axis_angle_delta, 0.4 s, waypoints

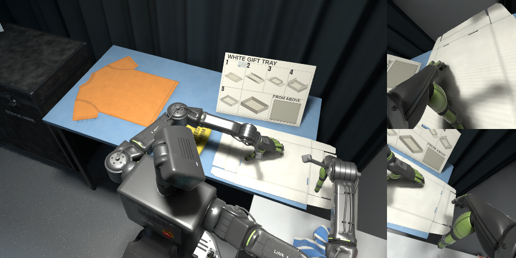R 362 -440 983, 0 0 -100, 100 0 0, 96, tips 15 -12 123, 21 106 124, 4 106 125, -13 107 122, -28 104 102. L 472 -221 797, 2 -1 -100, -64 77 -2, 96, tips 15 37 105, 21 -130 107, 4 -131 108, -13 -131 105, -31 -125 83. Base. Camera -324 -269 1892, 56 29 -78, 48 -88 1

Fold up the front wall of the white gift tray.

right position: 0.1 -0.1 0.0
left position: 0.1 -0.1 -0.2; rotation: -0.85 -0.53 0.01 2.0; thumb: 0.1 -0.2 0.2; middle: 0.1 0.2 0.2; ring: 0.0 0.0 0.0; little: 0.0 0.0 0.0
base: 0.0 0.0 0.0
